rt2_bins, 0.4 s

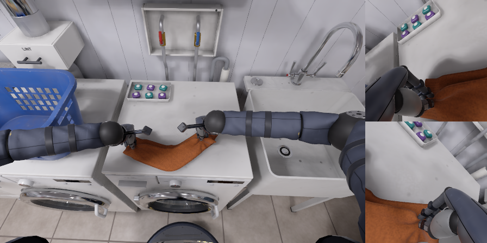R 507 -76 133, -13 -2 -99, 98 14 -13, 0, tips 15 38 125, 22 50 126, 4 50 125, -13 47 121, -27 49 110. L 471 203 131, -14 -2 -99, -98 -13 14, 0, tips 15 -37 125, 22 -50 126, 4 -50 125, -13 -47 121, -28 -49 109. Base. Head 0 54. Camera 124 0 767, 59 0 -81, 0 -100 0

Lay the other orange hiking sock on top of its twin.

0 137 129 120 129 116 127 255 126 111 137 130 142 134 128 138 130 128 133 128 126 135 128 137 129 120 131 116 127 255 126 145 136 129 114 134 127 118 130 128 123 128 127 121 129 128 128 128 128 128
